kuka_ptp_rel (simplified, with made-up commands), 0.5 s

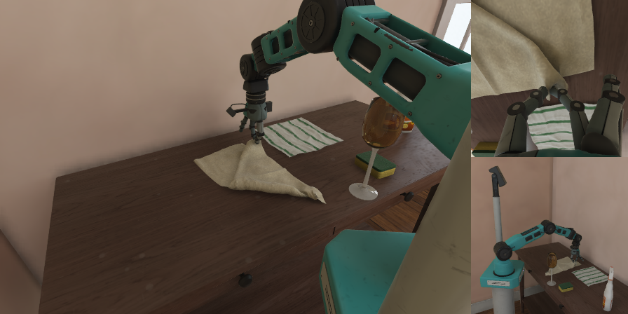R joints -31 64 58 0 60 3, 564 328 59, -2 -1 -100, 88 47 -3, 0, tips 0 -9 123, 19 78 115, 0 5 125, -19 78 115. Camera -189 307 452, 85 10 -52, 10 -99 -3

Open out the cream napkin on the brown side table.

PTP_REL {A1 -0.02, A2 -1.40, A3 2.34, A4 0.01, A5 -0.97, A6 -0.25}
GRIP(0.4)
SET_index({index_x 0.0, index_y -2.1, index_z 1.3})
SET_ring({ring_x 0.0, ring_y -3.9, ring_z 2.2})
